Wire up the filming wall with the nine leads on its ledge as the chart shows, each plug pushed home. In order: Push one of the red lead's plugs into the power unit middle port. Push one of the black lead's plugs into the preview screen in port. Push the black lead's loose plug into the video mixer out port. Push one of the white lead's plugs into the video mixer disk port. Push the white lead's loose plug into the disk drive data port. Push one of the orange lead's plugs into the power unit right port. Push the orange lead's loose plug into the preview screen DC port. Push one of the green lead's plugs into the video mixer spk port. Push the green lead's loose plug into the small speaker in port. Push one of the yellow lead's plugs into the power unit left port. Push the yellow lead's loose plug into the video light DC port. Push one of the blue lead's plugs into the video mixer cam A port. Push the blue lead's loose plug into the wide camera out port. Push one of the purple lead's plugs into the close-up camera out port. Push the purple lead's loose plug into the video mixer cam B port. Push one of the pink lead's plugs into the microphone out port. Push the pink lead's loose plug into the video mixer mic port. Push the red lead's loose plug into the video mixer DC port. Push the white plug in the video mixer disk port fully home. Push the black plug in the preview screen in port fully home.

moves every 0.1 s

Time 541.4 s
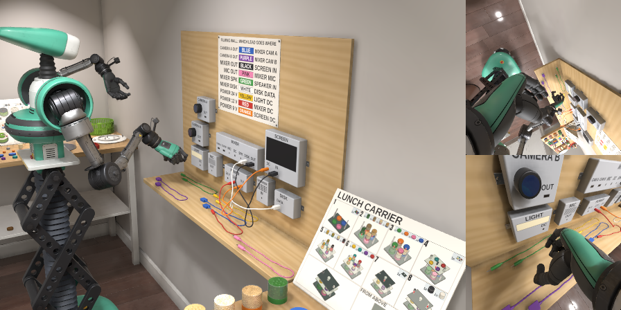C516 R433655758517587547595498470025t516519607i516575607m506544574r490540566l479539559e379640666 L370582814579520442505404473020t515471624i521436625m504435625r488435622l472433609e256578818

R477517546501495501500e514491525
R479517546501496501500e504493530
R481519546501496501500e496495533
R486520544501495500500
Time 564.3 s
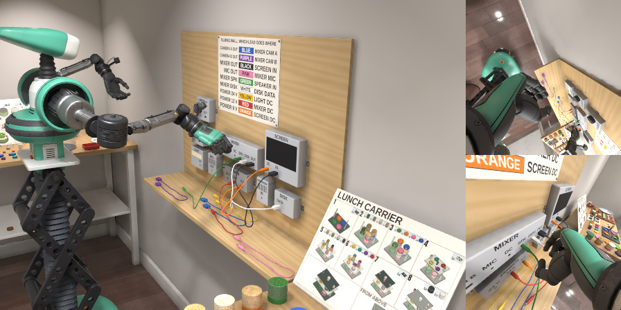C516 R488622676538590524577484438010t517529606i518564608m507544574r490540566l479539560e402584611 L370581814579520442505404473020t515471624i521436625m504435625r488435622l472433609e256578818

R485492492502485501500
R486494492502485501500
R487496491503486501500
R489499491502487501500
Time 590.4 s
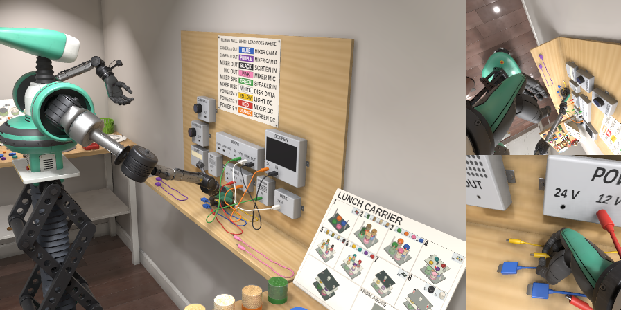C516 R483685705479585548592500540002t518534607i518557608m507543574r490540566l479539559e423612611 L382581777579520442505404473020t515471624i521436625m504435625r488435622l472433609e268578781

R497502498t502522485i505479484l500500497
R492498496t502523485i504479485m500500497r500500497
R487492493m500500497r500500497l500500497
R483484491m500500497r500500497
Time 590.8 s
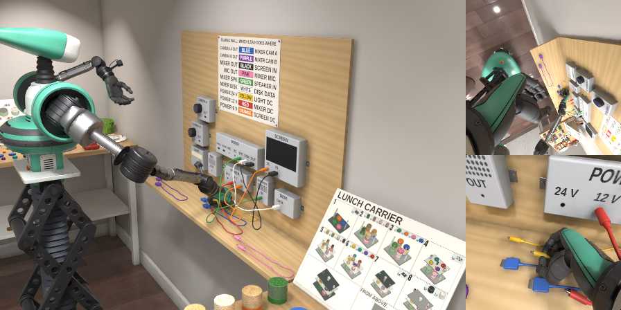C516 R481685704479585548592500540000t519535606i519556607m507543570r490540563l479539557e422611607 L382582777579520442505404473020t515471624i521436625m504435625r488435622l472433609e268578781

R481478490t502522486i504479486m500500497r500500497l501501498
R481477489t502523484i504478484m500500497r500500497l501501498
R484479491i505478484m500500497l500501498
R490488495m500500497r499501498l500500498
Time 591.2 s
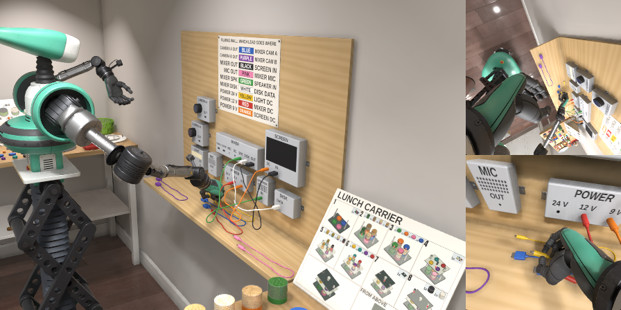C516 R473675699480585548592500539000t519535607i519556608m507543566r491540559l479540553e420608596 L382581777579520442505404473020t515471624i521436625m504435625r488435622l472433609e268578781

R496496499i505479484r499501498l500501498
Rt501519488i504482488m500501498
Rt501514491i503486491m500501498r500501498l500501498
Rt500511494i502489494m500501498
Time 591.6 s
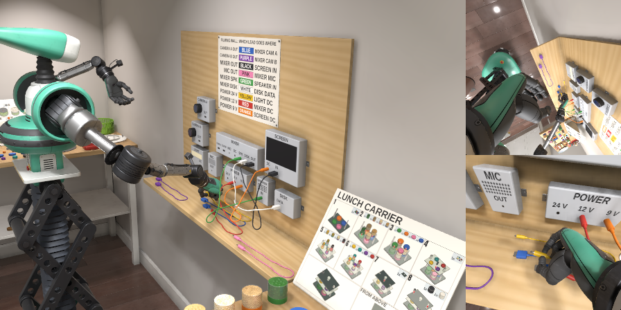C516 R472674699479585548592500540000t519535607i519556608m507544563r490541557l479541551e420607595 L382582777579520442505404473020t515471624i521436625m504435625r488435622l472433609e268578781

Rm500501499r500501499l499501499
R496493498r500502500
R491483495
R487476492
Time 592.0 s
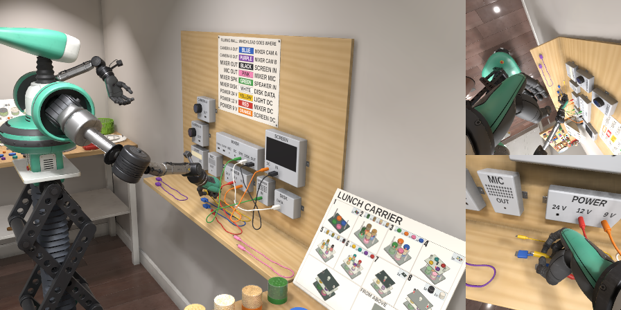C516 R471671698479585548592500540000t518535607i520556608m507545562r490543556l477542550e419606593 L382582777579520442505404473020t515471624i521436625m504435625r488435622l472433609e268578781

R486474491t501512493i501489493l501500501
R486474491t501513493i501488493
R485474492t501515491i502485491
R485474493t502518489i503483489
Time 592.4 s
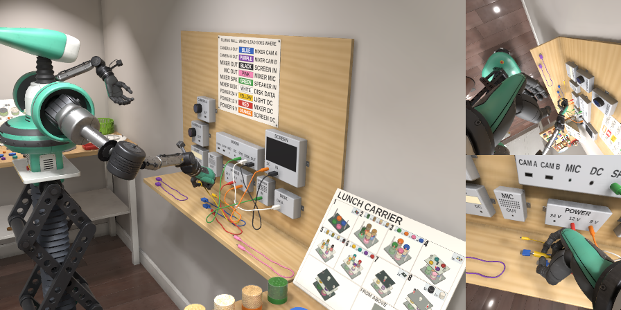C516 R465660694479585548592500540000t518535607i520555608m507545562r490543556l478542551e418600585 L382581777579520442505404473020t515471624i521436625m504435625r488435622l472433609e268578781

R486475493t502520487i503481487
R490483494t503522485i505480485
R496492497t502520487i504481487
Rt502521487i504481486
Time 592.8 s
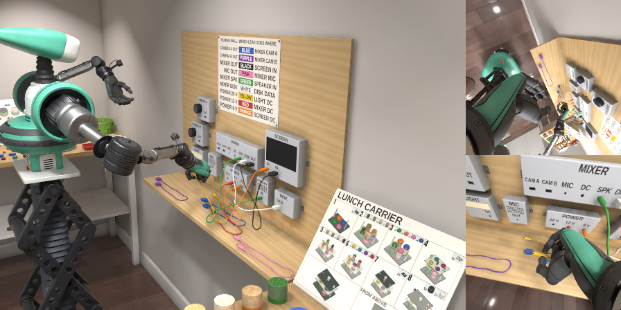C516 R461653691479585548592500540000t518535607i519555608m507545562r490543556l478542551e416596581 L382581777579520442505404473020t515471624i521436625m504435625r488435622l472433609e268578781

Rt501517490i503484489r499500499l500500499
Rt500512493i502488493
B503506500
B509518500
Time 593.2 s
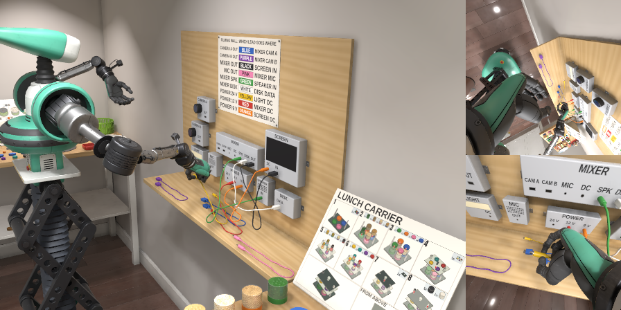C516 R461653692479585548592500540001t518535607i521555608m507545562r489543555l478542550e416596582 L382581777579520442505404473020t515471624i521436625m504435625r488435622l472433609e267578782

Rl500500501 B515530500
B518535500
B516532500
B510520500
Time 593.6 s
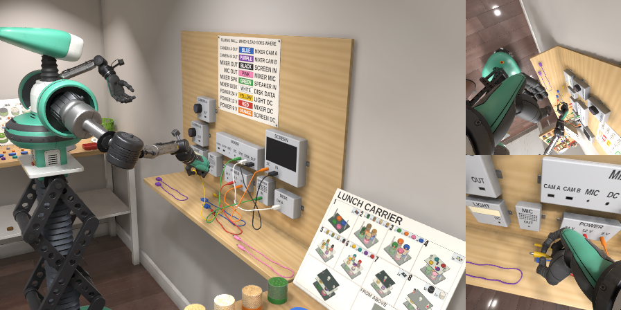C516 R459653708479585548592501540000t517535607i521555608m507545562r489543555l477542551e415596596 L380582794579520442505404474020t515471624i521436625m504435625r488435622l472433609e266578797

hold
hold
hold
hold
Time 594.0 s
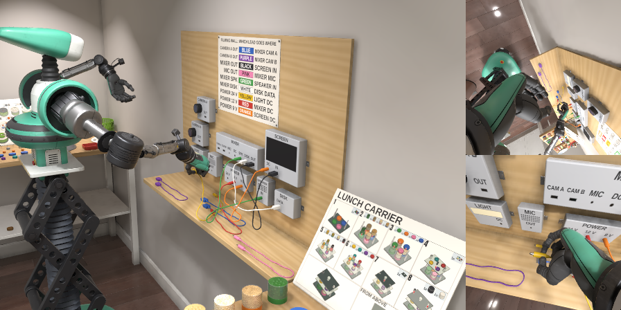C516 R459653707479585548592500540000t517535607i521555608m507545562r489543555l477542551e415596598 L381581792579521442505404473020t515471624i521436625m504435625r488435622l472433609e266578799

hold
hold
hold
hold
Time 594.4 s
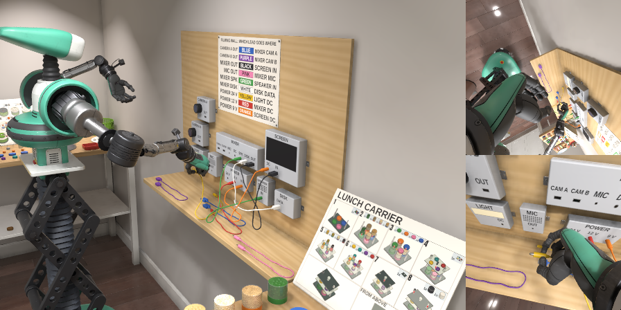C516 R459653710479585548592500540000t517535607i521555608m507545562r489543555l477542551e415596598 L380582795579520442505404474020t515471624i521436625m504435625r488435622l472433609e266578799

Rt502512494l501500500
hold
hold
hold
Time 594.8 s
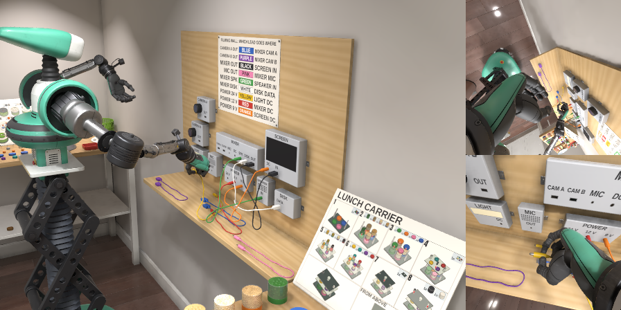C516 R459653708479585548592500540000t517535607i521555608m507545562r489543555l478542550e415596598 L381581793579520442505404473020t515471624i521436625m504435625r488435622l472433609e266578799

hold
hold
hold
R501500497500505499500t503513493
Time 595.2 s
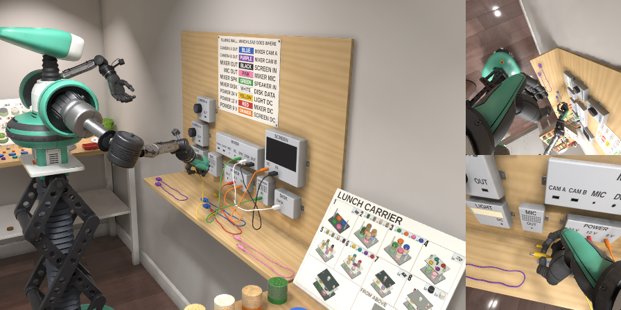C516 R459653709479585548592500540000t517535607i521555608m507545562r489543555l478542550e415596598 L380581794579520442505404473020t515471624i521436625m504435625r488435622l472433609e266578799

R502500496501511498500
R503501494501516497500
R503500493501518496500t502514493i500487492
R503500493501519495500
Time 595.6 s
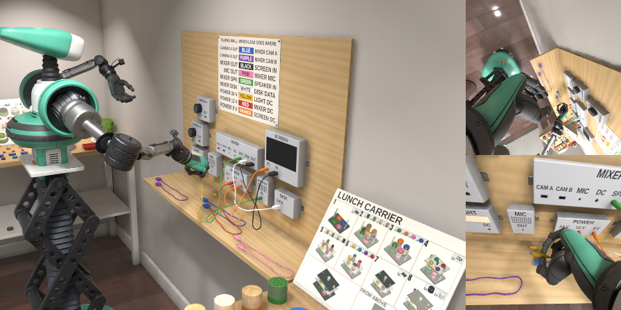C516 R461653706493585552598496520000t518535607i521555608m507545562r489543555l478542550e413598597 L380582794579520442505404473020t515471624i521436625m504435625r488435622l472433609e266578799

R504500492500519495500t503516491i501485490
R505500492500519496500t503519489i502483488
R505500493500519496500t504521487i503481486
R504501493499519495500t503522485i504480485
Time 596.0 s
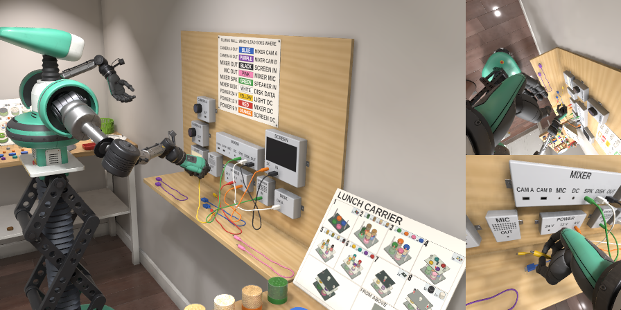C516 R464653703510585552599491496000t518535607i519555608m507545562r489543555l478542550e411604598 L380581794579520442505404473020t515471624i521436625m504435625r488435622l472433609e266578799

R503501494499519495500t503524483i505478482
R504501494499519496500
R504501493498519496500t503524484e502516517
R504501493498519496500
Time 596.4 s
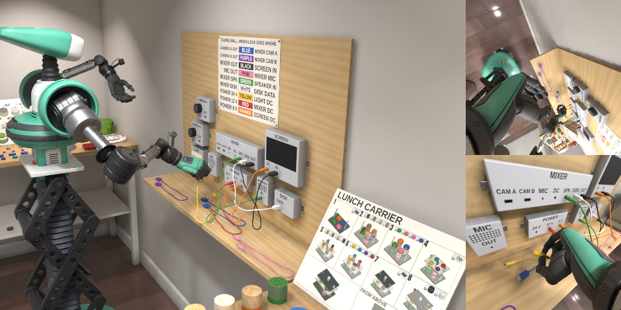C516 R466653700529584546594484469000t519536607i519555608m507545562r489543555l478542550e410611604 L380581794579520442505404473020t515471624i521436625m504435625r488435622l472433609e266578799

R504501493498519496500
R504501493497519497500
R504501494497520497500
R504501494497519497500
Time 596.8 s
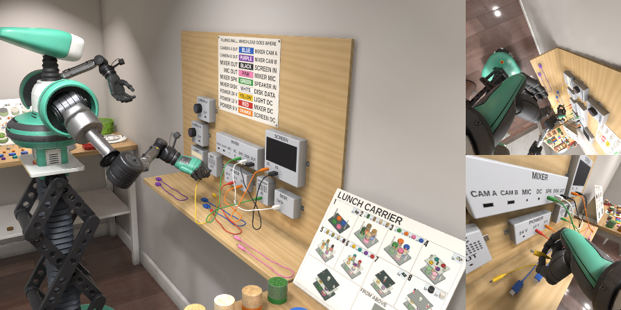C516 R469654696547583531578477442000t519536607i519555608m507545562r489543555l478542550e410618612 L380581794579520442505404473020t515471624i521436625m504435625r488435622l472433609e266578799

R504501494497519497500
R504501493497519497500t502522485i505479484e503509526
R505501493496519498500t502523485i505478483
R506501494496519498500t502522485
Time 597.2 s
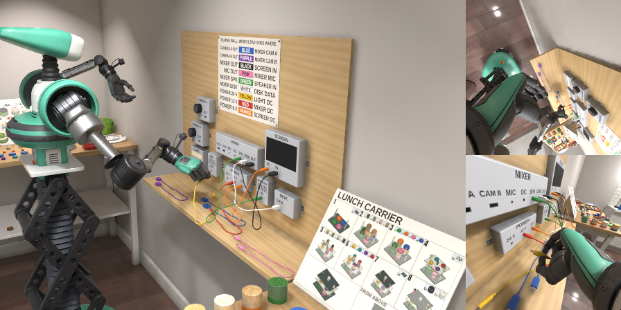C516 R471654693556582513559471424000t519536607i519555608m507545562r489543555l478542550e411622623 L380581794579520442505404473020t515471624i521436625m504435625r488435622l472433609e266578799

R508502496496518498500t501519489i504482487
R515505502497515498500t500515491i503485490
R522508508498511499500t500511493i503488492
R525509511499506500500t500513493i503487491
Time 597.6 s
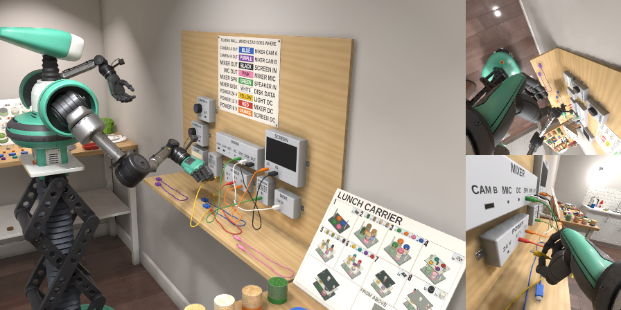C516 R477656693559580496540466415000t519535607i518555608m507545562r489543555l478542550e412624636 L380581794579520442505404473020t515471624i521436625m504435625r488435622l472433609e266578799

R523508512t501515491i504485489
R514505508t501518489i504483488
Rt501520487i504481486
Rt501520488
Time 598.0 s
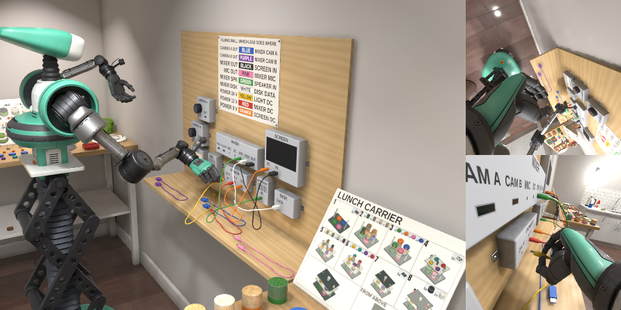C516 R484659696559581494538466414000t519535607i519555608m507545562r489543555l478542550e413624643 L381582794579520442505404473020t515471624i521436625m504435625r488435622l472433609e266578799

Rt500515491i503485490
Rt500512494i502488493
R501500501
R502500503499499502500i502488492
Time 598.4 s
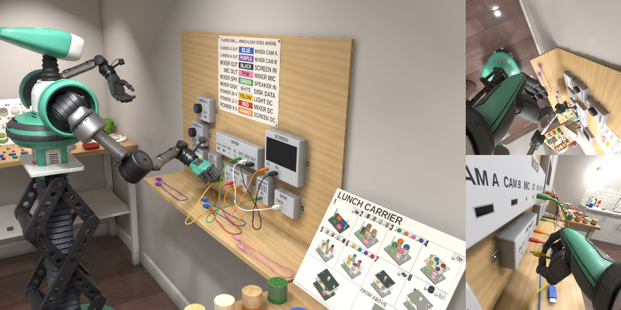C516 R484659696559581495539466414000t518535607i520555608m507545562r489543555l478542550e413624643 L380581794579520442505404473020t515471624i521436625m504435625r488435622l472433609e266578799

R503500504498499504500
R503499505497499504500
R503499505498499504500
R503500505498498504500
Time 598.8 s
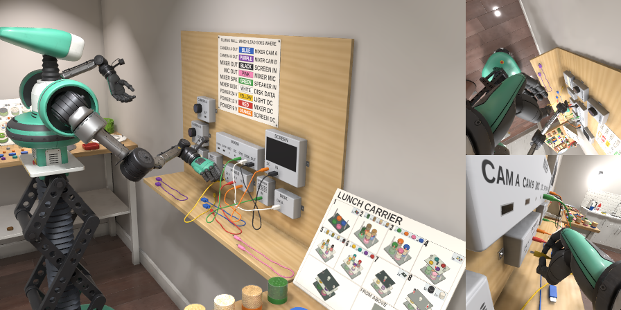C516 R485659698555583493542466416000t518535607i519555608m507545562r489543555l478542550e413623645 L380581794579520442505404473020t515471624i521436625m504435625r488435622l472433609e266578799

R505499504498499503500
R505499504
R504500503500500501500
hold
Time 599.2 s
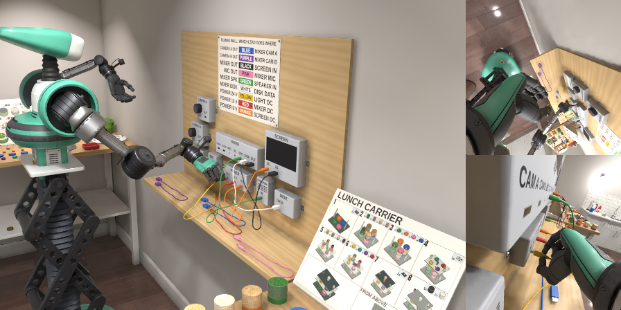C516 R486659700552585492544465417000t518535607i519555608m507545562r489543555l478542550e414622648 L380581794579520442505404473020t515471624i521436625m504435625r488435622l472433609e266578799

Rt501513493i503487492
R501500501t501516491i503485489
Rt501512493i503488492
Rt501514492i503486490
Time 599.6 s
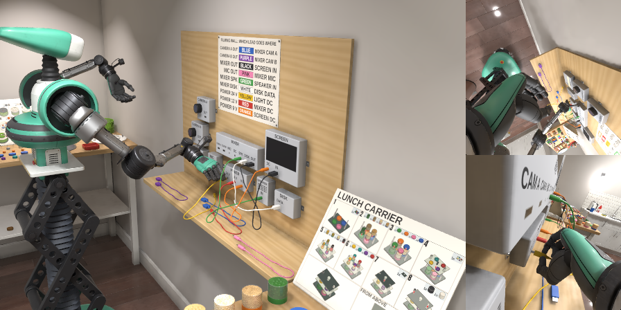C516 R486659700552585492544466417000t518535607i519555608m507545562r489543555l478542550e414622648 L380581794579520442505404473020t515471624i521436625m504435625r488435622l472433609e266578799

R500499500t502517491i504484489
R498499499t502519489i504482487e502498497
R497500498t502521487i505480485
Rt501517490i504483488
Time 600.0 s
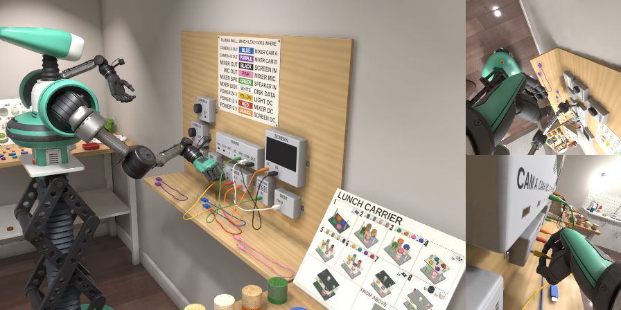C516 R486659700552585492544465417000t518535607i519555608m507545562r489543555l478542550e415621647 L380581794579520442505404473020t515471624i521436625m504435625r488435622l472433609e266578799

Rt501512494i503487492
Ri503488492
hold
hold
